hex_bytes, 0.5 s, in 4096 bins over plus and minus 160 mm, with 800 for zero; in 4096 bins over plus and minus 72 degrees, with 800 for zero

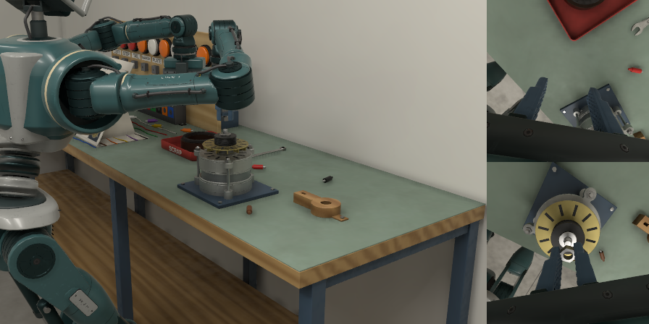R -46 357 1576, 1 100 0, 99 -1 -16, 18. L -164 359 1790, 1 100 0, 99 -1 -16, 56. Base. Camera 1412, 0 29 96, 100 0 0

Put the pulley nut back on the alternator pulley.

80880995A800800800FFC8008008008008008007E3800800800
